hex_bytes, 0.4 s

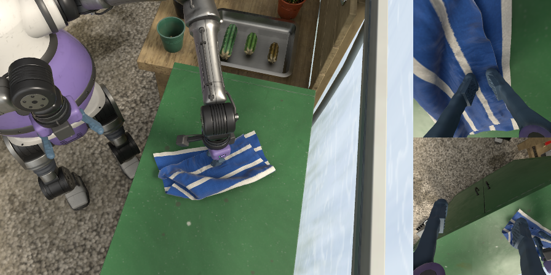R -287 696 336, 0 100 0, 85 0 52, 100. L 30 870 369, 0 100 0, -33 0 94, 15. Camera 1886, 1 90 44, 100 -1 0

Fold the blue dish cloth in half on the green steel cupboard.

8008008008008008000008507A48017F17F87A8D9C
